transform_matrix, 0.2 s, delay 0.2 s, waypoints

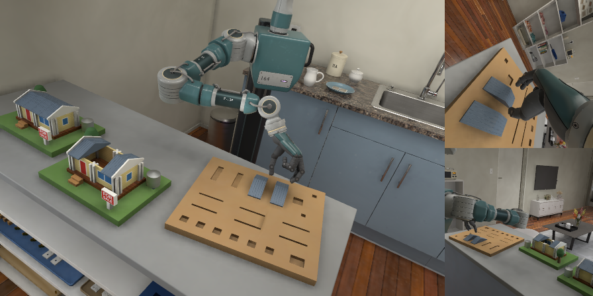R 503 27 955, 35 -14 -93, 34 94 -1, 54, tips 15 12 125, 24 81 126, 6 81 126, -10 40 66, -22 39 60. Base. Camera 1323 -265 1538, -85 9 -53, 1 99 15
matrix: -0.871 0.342 0.352 0.503 0.315 0.939 -0.135 0.027 -0.377 -0.007 -0.926 0.955; gripper: 0.054; thumb: 0.015 0.012 0.125; index: 0.024 0.081 0.126; middle: 0.006 0.081 0.126; ring: -0.010 0.040 0.066; little: -0.022 0.039 0.060
base: 0.000 0.000 0.000

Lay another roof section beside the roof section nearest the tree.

matrix: -0.871 0.342 0.353 0.501 0.314 0.940 -0.134 0.039 -0.377 -0.006 -0.926 0.939; gripper: 0.053; thumb: 0.015 0.013 0.124; index: 0.024 0.081 0.125; middle: 0.006 0.082 0.126; little: -0.021 0.039 0.059
